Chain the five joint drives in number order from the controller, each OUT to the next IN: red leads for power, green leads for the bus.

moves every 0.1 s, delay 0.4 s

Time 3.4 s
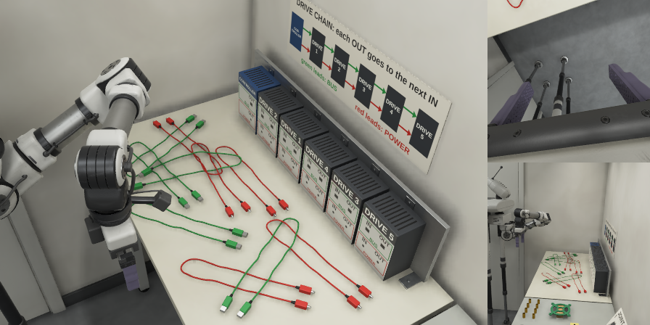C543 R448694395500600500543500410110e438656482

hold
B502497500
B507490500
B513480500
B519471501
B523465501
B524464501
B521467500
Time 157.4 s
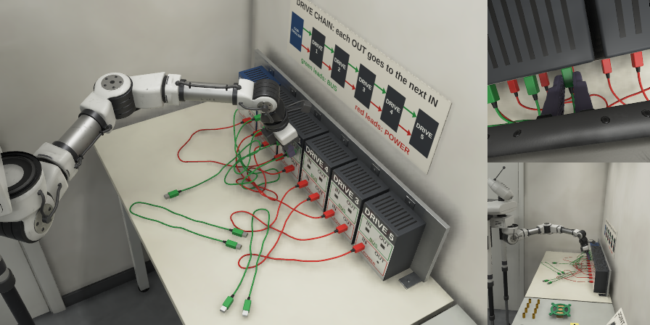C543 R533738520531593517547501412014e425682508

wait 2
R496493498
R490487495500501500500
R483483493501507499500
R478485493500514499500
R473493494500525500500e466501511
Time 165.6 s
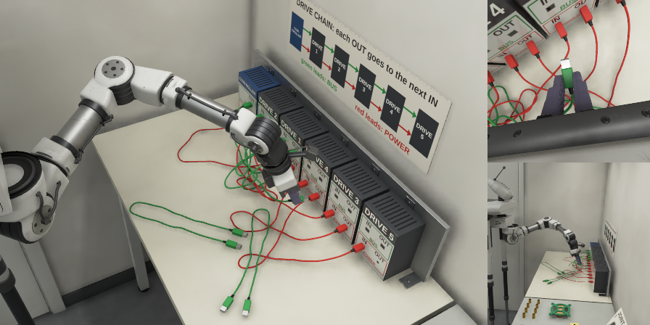C543 R534735474538592507519500402014e432667501

R509505505
hold
hold
hold
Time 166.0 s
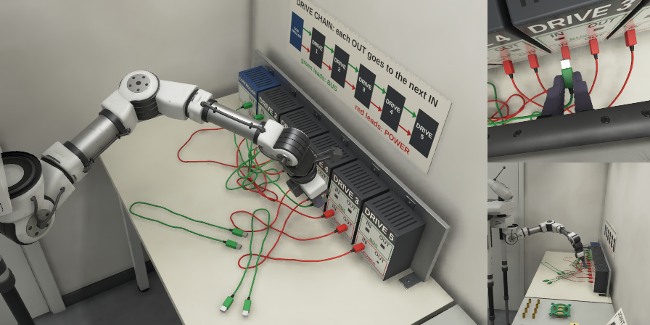C543 R548737473534592518547500412014e445673494

R505500503500499501500
R509500506500499502500
R511501506
R509500505
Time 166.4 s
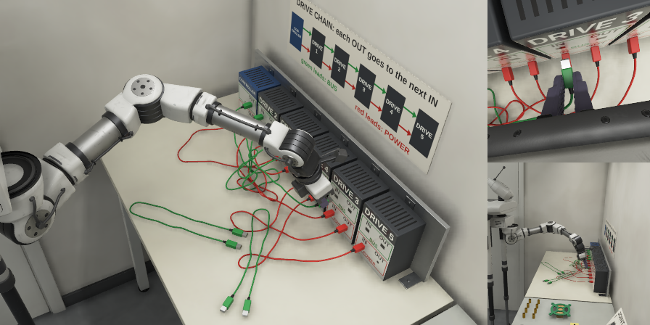C543 R550738474534592518547500412014e446674494

R507500504
R507499504
R508500504
R509501504
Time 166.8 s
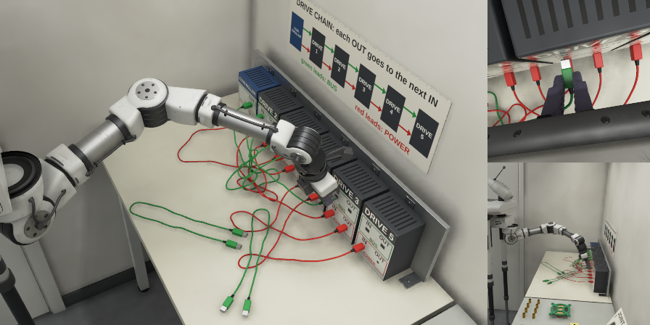C543 R554738476532593519548501412014e449675492

R510501504
R511501505
R509501504
hold
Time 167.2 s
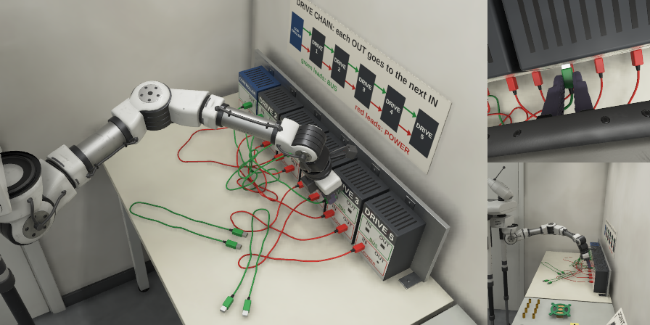C543 R555738478532593518548501412014e450676491

R507501504501500498500
hold
hold
R503501501
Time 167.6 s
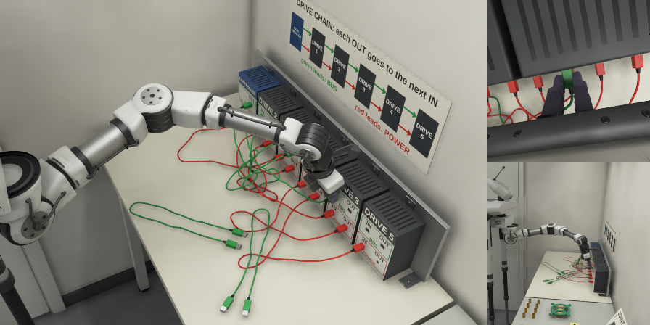C543 R557738478531593518548501412014e452677489

R499500499e495494503
hold
R499500499
hold
hold
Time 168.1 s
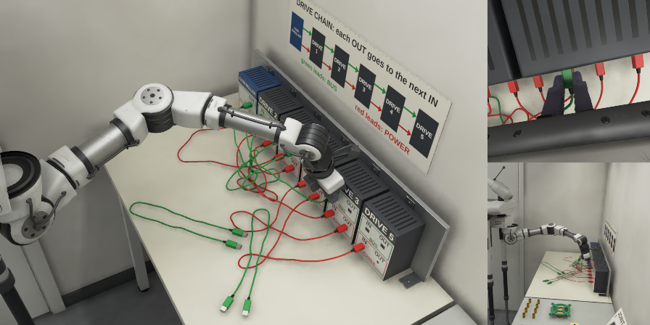C543 R557738478531593519548502412014e452677489

R500500500
R501500500500500500513
hold
hold
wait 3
